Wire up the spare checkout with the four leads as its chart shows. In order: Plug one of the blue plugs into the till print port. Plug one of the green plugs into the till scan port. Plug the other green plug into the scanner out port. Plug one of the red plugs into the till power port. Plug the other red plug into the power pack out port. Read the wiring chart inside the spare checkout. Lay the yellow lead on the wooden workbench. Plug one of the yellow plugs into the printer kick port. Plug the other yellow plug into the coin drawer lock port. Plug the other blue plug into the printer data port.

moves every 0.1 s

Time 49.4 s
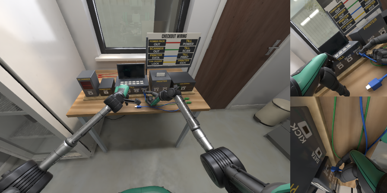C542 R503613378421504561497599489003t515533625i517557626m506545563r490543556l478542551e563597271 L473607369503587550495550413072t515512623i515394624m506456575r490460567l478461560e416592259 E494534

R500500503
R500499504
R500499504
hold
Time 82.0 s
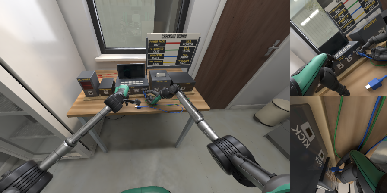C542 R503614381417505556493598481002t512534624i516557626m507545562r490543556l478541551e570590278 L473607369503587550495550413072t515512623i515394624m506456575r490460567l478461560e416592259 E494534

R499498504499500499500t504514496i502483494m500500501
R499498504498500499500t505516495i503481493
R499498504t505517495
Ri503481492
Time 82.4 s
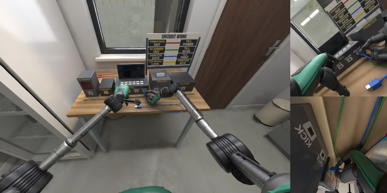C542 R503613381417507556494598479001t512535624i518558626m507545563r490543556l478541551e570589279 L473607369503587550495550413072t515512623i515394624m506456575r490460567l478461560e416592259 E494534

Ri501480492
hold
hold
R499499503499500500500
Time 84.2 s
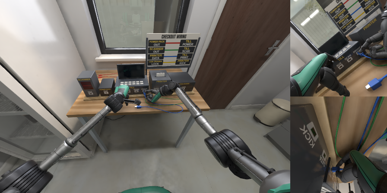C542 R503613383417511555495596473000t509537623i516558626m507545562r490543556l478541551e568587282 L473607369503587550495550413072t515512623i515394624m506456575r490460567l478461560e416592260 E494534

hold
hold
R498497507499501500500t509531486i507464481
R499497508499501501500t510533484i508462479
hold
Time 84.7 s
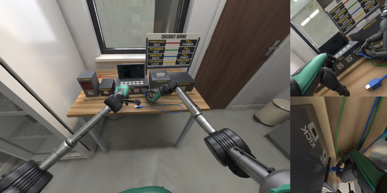C542 R503613383417512555495596471000t509538623i516559627m507545562r490543556l478541551e568587283 L473606369503587550495550413072t515512623i515394624m506456575r490460567l478461560e416592260 E494534

Ri508461478
hold
hold
R498497508497501500500
R498496510494501499500
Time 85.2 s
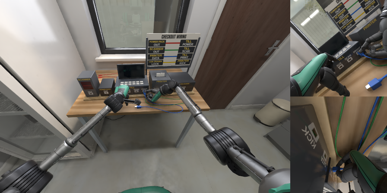C542 R503613383417513555494595468000t508539622i516559627m507545562r490543556l478541551e567586284 L473606369503587550495550413072t515512623i515394624m506456575r490460567l478461560e416592260 E494534

hold
hold
hold
R498497509497501501500
R498497510494501502500
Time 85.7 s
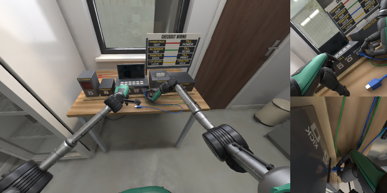C542 R503613384417516554495593464000t506540621i516560627m507545562r490543556l478541551e566584286 L473606369503587550495550413072t515512623i515394624m506456575r490460567l478461560e416592260 E494534

hold
R498497508499501501500
hold
hold
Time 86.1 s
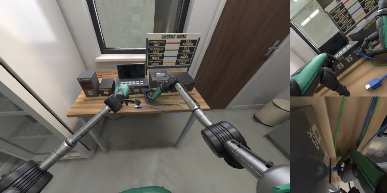C542 R503613384417518553494591459000t505542621i516560627m507545562r490543556l478541551e565582287 L473606369503587550495550413072t515512623i515394624m506456575r490460567l478461560e416592260 E494534

R497496509498501500500
R497496511495501500500
hold
R497496509
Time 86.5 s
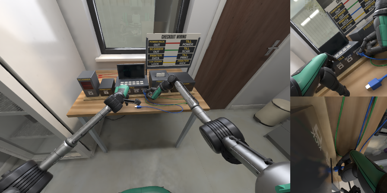C542 R503612385417521552494589454000t504544620i516562627m507545562r490543556l478541551e563580290 L473606369503587550495550413072t515512623i515394624m506456575r490460567l478461560e416592260 E494534

R497497508501501500500
hold
hold
R498496508498501500500
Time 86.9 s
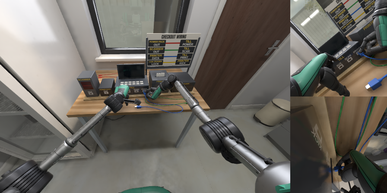C542 R503612385417522552494588454000t504545620i516562627m507545562r490543556l478541551e563580290 L473606369503587550495550413072t515512623i515394624m506456575r490460567l478461560e416592260 E494534

R499495508495501500500
hold
Rt515524489i508457477
hold
hold
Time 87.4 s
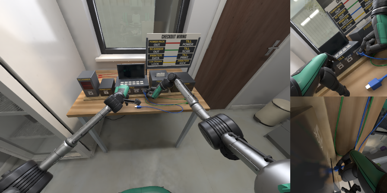C542 R503612385417525551494586449000t504546619i516563627m507545562r490543556l478541551e562577292 L473606369503587550495550413072t515512623i515394624m506456575r490460567l478461560e416592260 E494534

R498496509498501499500
R498496510495501498500
hold
hold
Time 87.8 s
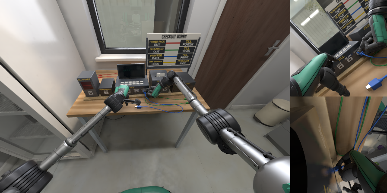C542 R503612386418529549496583444000t503546619i516563627m507545562r490543556l478541551e560574294 L473607369503587550495550413072t515512623i515394624m506456575r490460567l478461560e416592260 E494534

hold
R499497503t514520490i507459479
R499497500t514517493i506462483
R499497497t513514495i505466485
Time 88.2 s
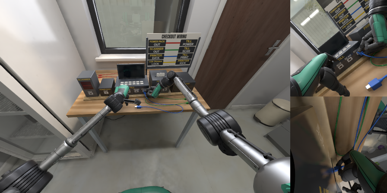C542 R503612385418529550496583444000t504545620i517562627m507545562r490543556l478541551e561575293 L473607369503587550495550413072t515512623i515394624m506456575r490460567l478461560e416592259 E494534

R500497496t513513496i505468487
R500497497t512512496i504471489
Ri503474490
Rt511514495i504476490
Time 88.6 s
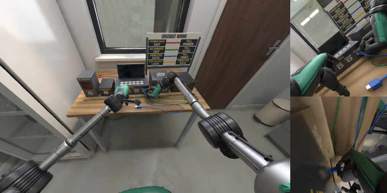C542 R503611384418529550496583445000t506541622i518560627m507545562r490543556l478541551e562576292 L473607369503587549495550413072t515512623i515394624m506456575r490460567l478461560e416592259 E494534

Rt510513496i503477491
hold
hold
Rt509513496i504478492
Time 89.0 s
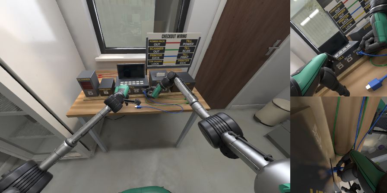C542 R503611384418528550495583445000t506540622i515560627m507545562r490543556l478541551e562576291 L473607369503587549495550413072t515512623i515394624m506456575r490460567l478461560e416592259 E494534

hold
Rt505507498i502489497 L498497494t500495501i500505501
R500498499t499500500i499500500 L496494485t500489502i500510502
R501499499t500499500i499501500 L494492478t500489501i500512501
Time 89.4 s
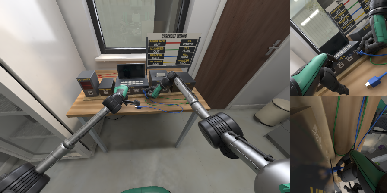C542 R503611384418528550495584445000t505541622i515563628m507545562r490543556l478541551e562576291 L472605365503587550495550413060t515505625i515402625m506456575r490460567l478461560e415593257 E494534

Rt500497500i499500499 L493492476500501501500t500487500i500513500
R503498496t501497500i500500499 L491495477501503502500t500490500i500511500
R507495493t500497500i499501499 L490499477502505504500t500489500i500512500
R516488486t504490501i499506498m500499504r500499502l500500502e522509491 L489502479502507505500t500488500i500512500
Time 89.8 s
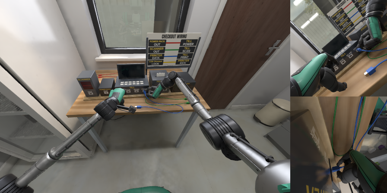C542 R505610383418529550495584445004t505537622i515568627m507545562r490543556l478541551e564577291 L469604356502586551489551415039t515491625i515418626m506456575r490460567l478461560e408593251 E494534

R525479476t507489502i500505497r500498506l500499503 L490504481502508506500t500489500i500512500
R531470468t507491502i500502497m500499508l501498506 L491507484502508506500t500490500i500511500
R529466463t505496502i501500500m500500504l500499504 L492509487503509506500t500491500i500505500
R523468467503496499500t503498501i500498501m500500506r500500502l500500502 L491510489503509506500t500502500
